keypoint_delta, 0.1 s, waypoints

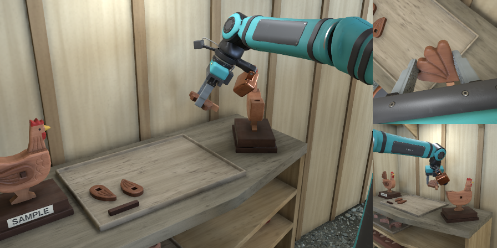R 35 376 1097, -50 86 2, 5 1 100, 59. Camera 565, 0 38 92, 100 1 0

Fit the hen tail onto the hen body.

R566480497458468516460469495
